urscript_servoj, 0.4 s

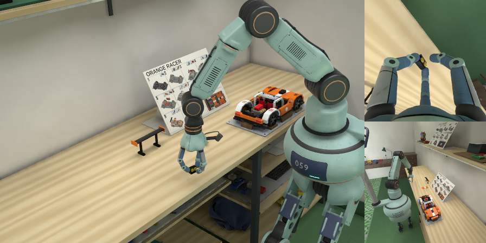R joints 35 33 108 9 32 -63, 370 -273 63, 0 0 -100, 94 35 0, 29, tips 0 -22 147, 17 10 146, -22 13 147. Torso joints 261. Base. Camera 1339 641 928, -63 -63 -45, -69 72 -5
servoj([0.6035, 0.5705, 1.8898, 0.1636, 0.5622, -1.0927])
rq_move(204)
set_thumb([0.000, -0.022, 0.147])
set_index([0.017, 0.010, 0.146])
set_middle([-0.022, 0.013, 0.147])
set_torso([0.261])
set_base([0.000, 0.000, 0.0000])

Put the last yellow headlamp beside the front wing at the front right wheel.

servoj([0.6955, 0.4970, 2.0021, 0.1768, 0.5330, -0.9490])
rq_move(210)
set_thumb([0.000, -0.020, 0.146])
set_index([0.018, 0.010, 0.146])
set_middle([-0.019, 0.010, 0.146])
